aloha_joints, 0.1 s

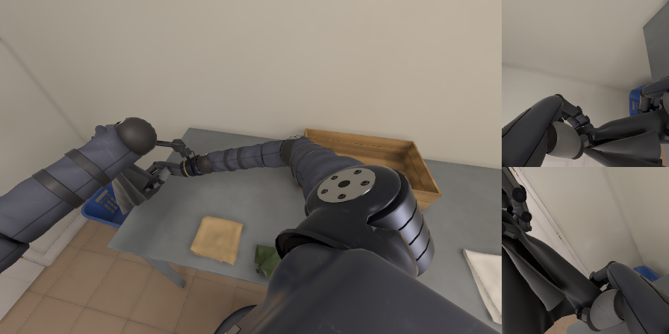R joints 47 45 -72 74 -3 21 135, 628 -135 178, 6 94 -34, 99 -3 10, 13, tips 15 34 124, 21 60 125, 4 63 125, -12 57 122, -28 59 109. L joints 83 -8 -86 74 22 -89 45, 626 -115 334, 42 45 -79, -87 44 -21, 0, tips 19 -43 123, 22 -58 126, 4 -56 124, -13 -52 121, -27 -54 109. Torso joints 805. Base. Head -50 48. Camera 101 -61 715, 43 -51 -74, -77 -64 0
[1.441, -0.139, -1.506, 1.289, 0.385, -1.558, 0.786, 0.00, 0.019, -0.043, 0.123, 0.022, -0.058, 0.126, 0.004, -0.056, 0.124, -0.013, -0.052, 0.121, -0.027, -0.054, 0.109, 0.813, 0.781, -1.255, 1.293, -0.053, 0.358, 2.349, 0.14, 0.015, 0.034, 0.124, 0.021, 0.060, 0.125, 0.004, 0.063, 0.125, -0.012, 0.057, 0.122, -0.028, 0.059, 0.109, 0.805, 0.000, 0.000, 0.000, -0.872, 0.837]

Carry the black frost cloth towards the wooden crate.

[1.441, -0.139, -1.506, 1.290, 0.385, -1.558, 0.786, 0.00, 0.017, -0.058, 0.116, 0.020, -0.046, 0.121, 0.004, -0.052, 0.122, -0.013, -0.052, 0.121, -0.027, -0.054, 0.109, 0.813, 0.771, -1.254, 1.290, -0.053, 0.352, 2.346, 0.14, 0.015, 0.033, 0.124, 0.021, 0.061, 0.125, 0.004, 0.063, 0.125, -0.012, 0.057, 0.122, -0.028, 0.059, 0.109, 0.805, 0.000, 0.000, 0.000, -0.872, 0.838]
